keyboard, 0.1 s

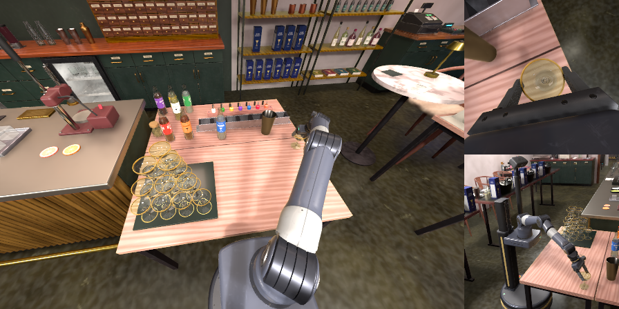R 436 673 777, -2 85 53, 100 1 3, 83. Base. Head -7 48. Camera 777, 0 74 67, 100 0 0

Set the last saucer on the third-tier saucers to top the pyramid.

> a3 r16 s2 x2
